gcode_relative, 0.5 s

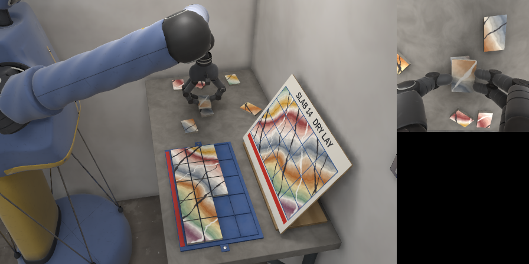R 667 75 893, 0 1 -100, -100 -2 0, 41, tips 0 -32 159, 15 32 160, -15 32 160. Base. Camera 539 -1137 1810, 6 74 -66, 100 -10 -1

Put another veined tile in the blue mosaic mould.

G91 G1 X2.2 Y-140.7 Z-0.7 A-0.1 B-0.2 C0.5 S26.5
